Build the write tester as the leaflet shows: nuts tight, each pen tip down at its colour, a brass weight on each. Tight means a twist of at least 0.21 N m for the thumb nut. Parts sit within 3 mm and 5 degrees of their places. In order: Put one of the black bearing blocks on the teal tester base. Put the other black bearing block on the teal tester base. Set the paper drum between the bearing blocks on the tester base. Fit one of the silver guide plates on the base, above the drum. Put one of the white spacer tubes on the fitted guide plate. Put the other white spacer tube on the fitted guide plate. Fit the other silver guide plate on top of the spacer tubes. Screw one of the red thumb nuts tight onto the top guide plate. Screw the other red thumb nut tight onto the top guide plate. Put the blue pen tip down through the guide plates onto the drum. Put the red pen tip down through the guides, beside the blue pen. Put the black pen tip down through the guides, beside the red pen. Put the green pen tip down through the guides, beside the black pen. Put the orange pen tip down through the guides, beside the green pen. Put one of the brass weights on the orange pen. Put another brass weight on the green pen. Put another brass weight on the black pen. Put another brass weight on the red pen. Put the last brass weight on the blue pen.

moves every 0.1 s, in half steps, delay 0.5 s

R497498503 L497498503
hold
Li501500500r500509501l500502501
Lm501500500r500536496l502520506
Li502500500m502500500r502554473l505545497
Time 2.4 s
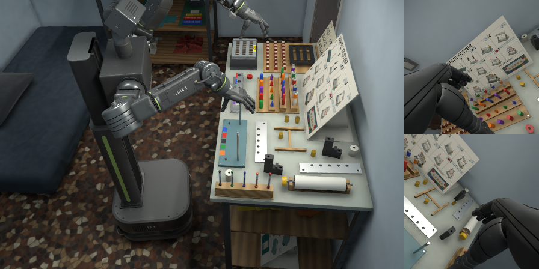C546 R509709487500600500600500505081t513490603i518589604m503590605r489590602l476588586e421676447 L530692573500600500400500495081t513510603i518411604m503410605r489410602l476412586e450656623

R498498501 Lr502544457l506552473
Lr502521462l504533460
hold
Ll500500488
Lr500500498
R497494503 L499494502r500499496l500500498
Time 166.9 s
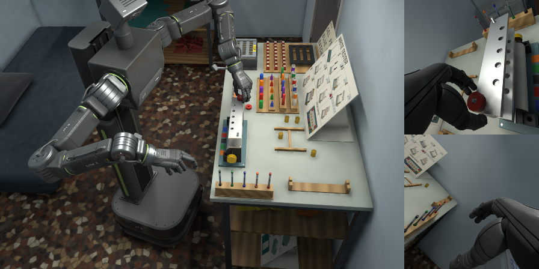C546 R462717431534594501594466504071t513497605i520581605m505581606r492534556l482533550e356710435 L516747546500600500445500583041t511488605i520435605m506435606r491466555l482467550e497693640

Lt500488500i500512500m500512500
Lt500488500i500512500m500512500
Lt500495500i500506500m500506500
Lt501494498i500503499m499503498
Lt502481494i499509497m499509496r500500498l500500498
Lt504470488i498514495m499514493l501500498
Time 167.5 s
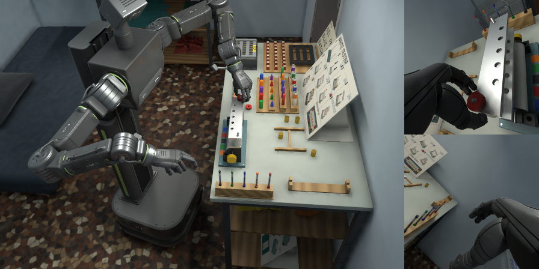C546 R462717430534594501594466504071t513497605i520581605m505581606r492534556l482533550e356710436 L516747546500600500445500583038t512486605i520436606m506436606r491466555l482467550e497693640

Lt504468486i498516494m499515493r500500497
L499498502500512500500t504468486i497517494m499516493l501499498
L498498501500534500500r500500498l501500498
L499498502500554500500r500500498
L499498502500568500500i498518493m501515493r500500498l500500498
L498498501500572500500
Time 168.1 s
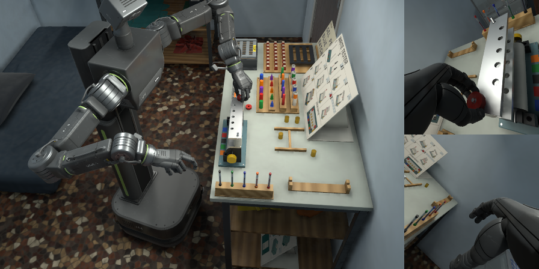C546 R462717430534594501594466504071t513497605i520581605m505581606r492534556l482533550e356710436 L516747546500600500445500583021t512478604i520444605m505445605r492466554l482467549e497693640

L498498501500574500500i498519493r500500498l500500498
L496498501498574501500e512510482
L496498501498574501500
L496498501498576501500t500469486r500499498l500499499
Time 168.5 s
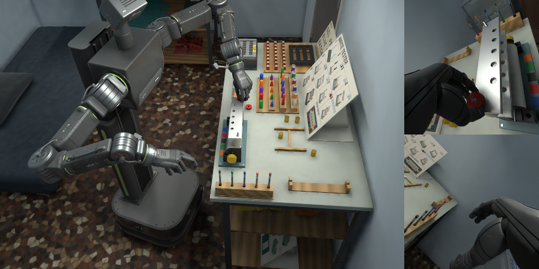C546 R462717430534594501594466504071t513497605i520581605m505581606r492534556l482533550e356710436 L516747546500600500458500591020t513478604i519444606m503446605r492466552l483467547e497693641

L496498501500576500500
L494498502498568501500
L495498504498552501500
L495498504500538500500t498469486m500513494r500499499l500499499
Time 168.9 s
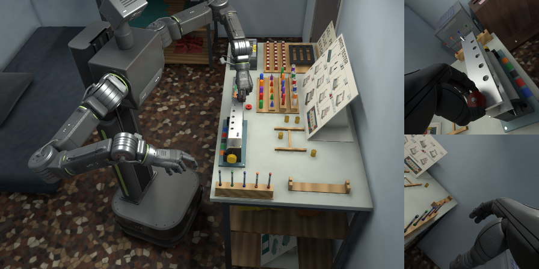C546 R462717430534594501594466504071t513497605i520581605m505581606r492534556l482533550e356710436 L516747546500600501497499600020t515477604i519444605m504446605r492466549l482467545e497694640

L495498504499530498500
Re504498499 L495498504499528498500t496469487e509498479
L497498503500496500500
hold
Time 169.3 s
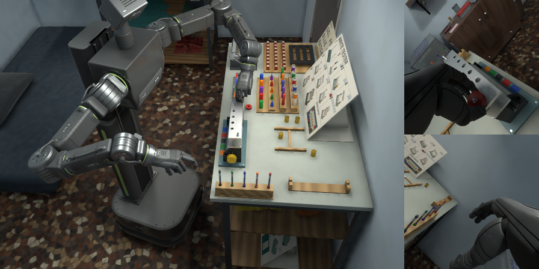C546 R462718430534594501594466504071t513497605i520581605m505581606r492534556l482533550e356710436 L516747546500600500537500593020t516477604i519444605m504447605r492466548l482466544e500697635

hold
Lt496469486r499499500
hold
L499498502500504500500
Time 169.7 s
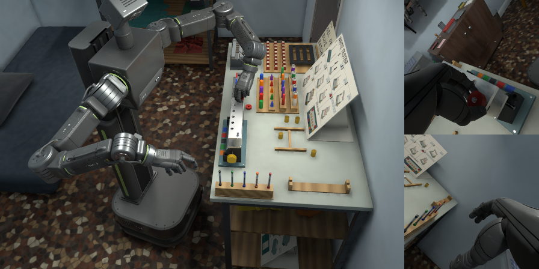C546 R462718430534594501594466504071t513497605i520581605m505581606r492534556l482533550e356710436 L516747545500600500554500584020t516477604i519443605m504447605r492465547l482465543e502698632

L499498502500526500500
L499498502500548500500
L497498503500566500500t495469486
L497498503500566500500e518496447
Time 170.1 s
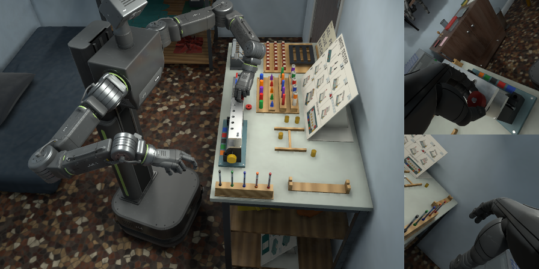C546 R462717430534594501594466504071t513497605i520581605m505581606r492534556l482533550e356710436 L516747546499600500549501587020t514478604i519444605m504447605r492465547l482465543e502697633

L497498503500550500500
hold
Lt494469486
hold
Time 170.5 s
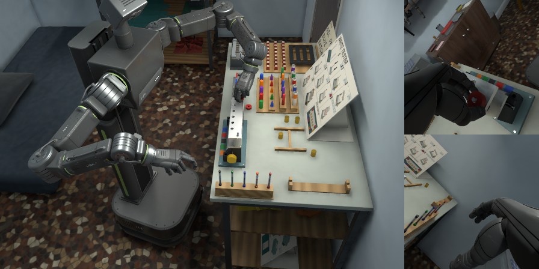C546 R462717430534594501594466504071t513497605i520581605m505581606r492534556l482533550e356710436 L516747546499600500558501581020t514477604i519443605m504447605r491464547l482465543e503698630

hold
Lt495471487
Lt496485496i500509498m501506498e499488498
L497496505t500501500i500499500m500500501
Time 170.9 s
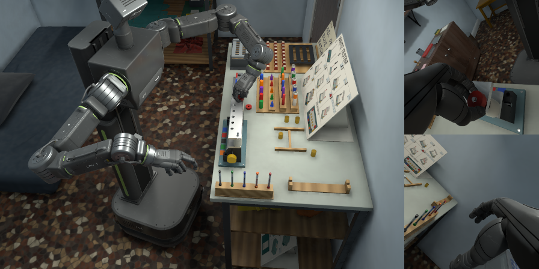C546 R462718430534594501594466504071t513497605i520581605m505581606r492534556l482533550e356710436 L516747545499600500579501561020t515477604i518443606m504447605r491464547l482465543e505698624

Lm500499500
L497494505t499501500i500499500m500498500e498484501
Lt499501500i500498500m500498499
L497490505t499503500i500497500m500497500
L499476502500498500500t499508499i500492499m501490499r500500502l500500502
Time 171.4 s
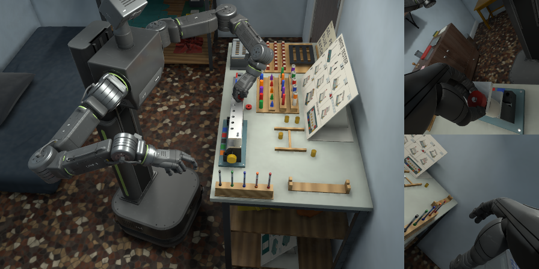C546 R462718430534594501594466504071t513497605i520581605m505581606r492534556l482533550e356710436 L516747545499600500580501560020t515478604i518443606m504447605r491464547l482465543e505697623

L500458506t499502500i501498500m501494500r500500503l500500503
L504450515499494498500t499505500i501495500m502492500r500501503l500501502e493472512
L511454530499490498500t499504500i501497500m501495500r500502505l501502504e487466527
L519480555500482500500l500501503e479474545
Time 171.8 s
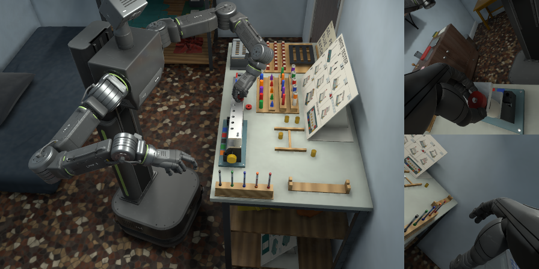C546 R462717430534594501594466504071t513497605i520581605m505581606r492534556l482533550e356711436 L516747545499600500580501559025t515480605i518440606m503444606r491464547l482465543e505695623

L527510574500474500500r500500503
L530540585500466500500r500500502l500500501
L529556583500460500500l501500501
L528564577500456500500
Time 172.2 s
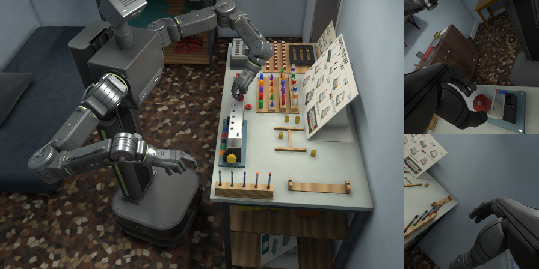C546 R462718430534594501594466504071t513497605i520581605m505581606r492534556l482533550e356710436 L516741546499600500580500560036t514485604i519435606m504436605r491464550l481465545e504692624

L523570568500454500500r500500501
L521580561502454499500l500500501
L519590555501456498500
L515602546501460498500
